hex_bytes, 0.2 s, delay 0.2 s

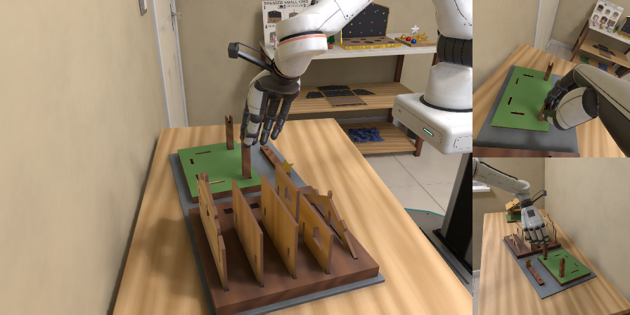R 15 386 810, -29 95 -7, -1 7 100, 6, tips 22 51 177, 30 84 179, 6 74 177, -18 75 173, -39 78 155. Base. Camera 533, -2 48 88, 100 4 0

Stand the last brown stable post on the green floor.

7FD830808800800800FFF800800800800800800800800800800800800800800800800800800
